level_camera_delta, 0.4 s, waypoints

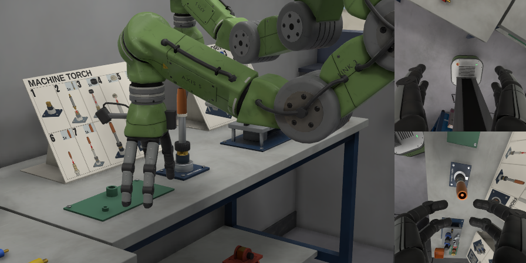R -30 308 1754, 2 99 11, -90 -3 44, 41, tips 18 -28 130, 18 30 131, -18 24 130, -18 -24 130. L -86 376 1089, 0 100 0, 21 0 98, 126, tips 18 74 147, 18 -74 147, -18 -74 147, -18 74 147. Base. Camera 1363, 0 25 97, 100 1 0

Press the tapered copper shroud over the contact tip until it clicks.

R563480518500500500496t500501500i500497500m500502500r500498500 L500500500 B500500500
